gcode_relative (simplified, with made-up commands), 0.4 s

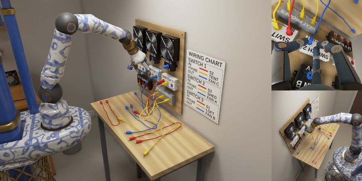R 584 122 247, 47 7 -88, -19 98 -2, 16, tips 0 -31 145, 7 4 147, -8 3 146. Base. Camera 179 -1123 771, 23 87 -44, 96 -28 -4

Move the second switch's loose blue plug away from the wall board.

G91 G1 X-69.8 Y32.9 Z5.1 A-1.3 B-0.1 C13.8 S16.9
M100 (thumb) 0.0 -1.6 0.7
M100 (middle) 0.1 -0.1 1.0
